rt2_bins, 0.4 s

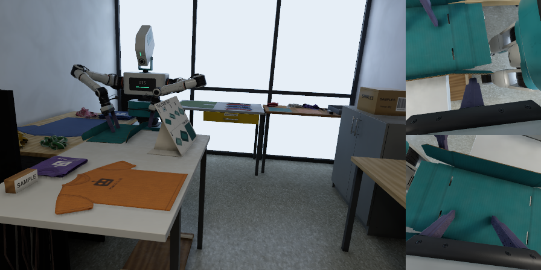R 426 -98 18, -4 34 -94, 99 14 0, 109. L 270 92 19, -8 -25 -97, -100 -3 9, 0. Base. Camera 2278 708 480, -96 -11 -24, -12 99 4

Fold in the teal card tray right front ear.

0 128 128 128 128 128 128 36 122 114 131 128 128 128 255 128 128 128
